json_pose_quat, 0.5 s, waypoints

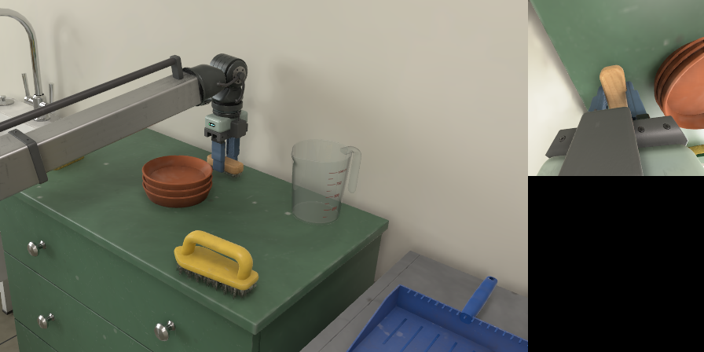R 940 680 34, 0 0 -100, -72 -70 0, 35. Camera 847 -559 591, 13 89 -43, 99 -12 6
{"arm": {"position": [0.940, 0.680, 0.034], "rotation": [0.000, -0.921, 0.390, 0.000], "gripper": 0.035}}

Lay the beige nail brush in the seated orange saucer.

{"arm": {"position": [0.892, 0.650, 0.108], "rotation": [-0.002, -0.934, 0.357, -0.004], "gripper": 0.000}}
